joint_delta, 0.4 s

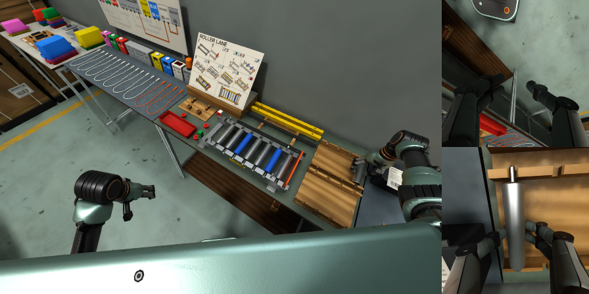R joints 22 51 39 48 -77 -88, 400 -693 31, 0 0 -100, 64 77 0, 27, tips 0 -22 145, 12 22 147, -12 22 146. L joints -19 19 140 17 -107 -66, 330 269 130, 21 0 -98, -15 99 -3, 36, tips 0 27 145, 12 -26 146, -12 -26 147. Torso joints 891. Base. Camera 123 -7 731, 56 -4 -83, -8 -100 0

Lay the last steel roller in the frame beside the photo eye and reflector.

R478516540519482520483t500532483i500473488m500473489 L499502501501501502501t500500500i500499500m500500500
